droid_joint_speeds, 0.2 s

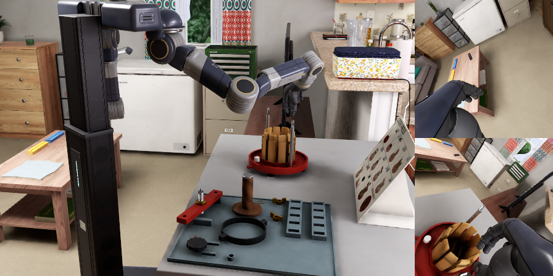R joints 62 65 -60 62 91 -87 -70, 531 -376 252, 3 4 -100, 47 88 5, 20, tips 15 29 124, 23 64 126, 7 64 126, -10 41 66, -22 39 59. L joints 45 8 17 134 0 -110 -1, 238 449 255, 0 -9 -100, -48 -87 8, 96, tips 15 12 123, 21 -106 124, 4 -106 125, -13 -107 122, -28 -104 102. Torso joints 700. Base. Camera -802 -1464 715, 61 72 -32, 76 -65 -1

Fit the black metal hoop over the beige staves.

[0.47, -0.16, -0.08, 0.64, -0.19, 0.27, 0.76, 0.78, 0.000, 0.000, 0.000, 0.000, 0.005, 0.000, 0.000, 0.009, 0.000, 0.000, 0.000, 0.000, 0.000, 0.000, 0.000, 0.00, 0.02, 0.00, 0.00, 0.00, -0.02, -0.01, 0.00, 0.000, 0.000, 0.000, 0.000, 0.000, 0.000, 0.000, 0.000, 0.000, 0.000, 0.000, 0.000, 0.000, 0.000, 0.000, -0.004, 0.000, 0.000, 0.00]
